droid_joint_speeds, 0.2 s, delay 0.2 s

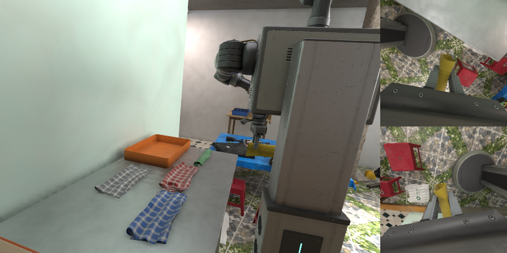R joints 85 11 -112 114 -71 -13 92, 395 -92 142, 0 0 -100, -99 -16 0, 24. L joints 86 9 -114 120 -70 -16 117, 365 91 141, 0 0 -100, 99 16 0, 24. Torso joints 845. Base. Camera -734 245 452, 96 18 -21, 20 -98 8

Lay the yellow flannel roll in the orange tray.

[0.00, 0.00, 0.00, 0.02, -0.01, -0.01, 0.03, 0.80, 0.00, -0.01, 0.00, 0.02, -0.01, -0.01, 0.03, 0.80, 0.000, 0.027, 0.000, 0.00]
